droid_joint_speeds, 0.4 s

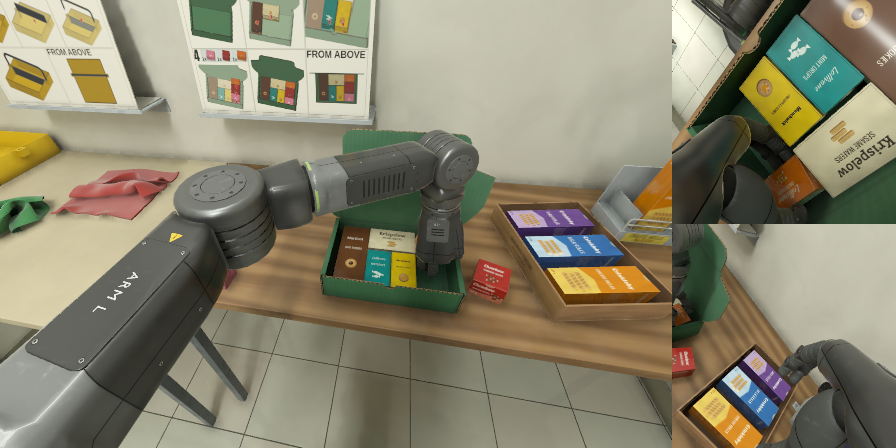R joints 101 70 -49 95 94 -91 2, 492 -379 291, 7 3 -100, 91 41 8, 71, tips 15 4 125, 24 90 126, 7 90 126, -10 41 66, -22 39 59. L joints 99 -2 -90 59 95 -83 -126, 581 -88 42, 59 -19 -79, 80 0 60, 43, tips 14 -17 124, 24 -76 125, 7 -76 125, -10 -43 56, -22 -42 51. Torso joints 186. Base. Head 11 34. Camera 161 14 475, 72 16 -68, 18 -98 -3

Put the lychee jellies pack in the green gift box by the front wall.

[0.00, 0.00, 0.00, 0.00, 0.00, 0.00, 0.00, 0.26, 0.000, 0.000, 0.000, 0.000, 0.000, 0.000, 0.000, 0.000, 0.000, 0.000, 0.000, 0.000, 0.000, 0.000, 0.000, 0.03, 0.00, 0.02, 0.00, 0.01, -0.04, 0.00, 0.55, 0.000, 0.000, 0.000, 0.000, 0.000, 0.000, 0.000, 0.000, 0.000, 0.000, 0.000, 0.000, 0.000, 0.000, 0.000, 0.000, 0.000, 0.000, 0.000, 0.00, 0.00]
